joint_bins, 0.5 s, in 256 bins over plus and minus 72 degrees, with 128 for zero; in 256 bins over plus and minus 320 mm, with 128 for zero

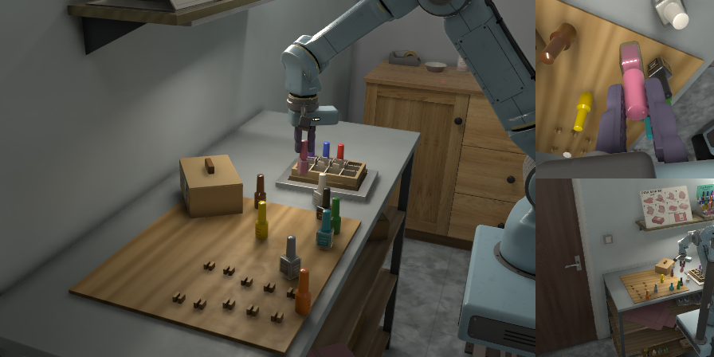R joints -3 31 -11 98 -8 60 28, 574 -46 160, 0 0 -100, -83 -56 -1, 16. Torso joints 536. Base. Camera 186 1133 634, 34 -85 -41, -93 -37 2

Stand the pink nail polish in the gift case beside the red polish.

160 122 141 130 118 132 50 1 128 128 128 128
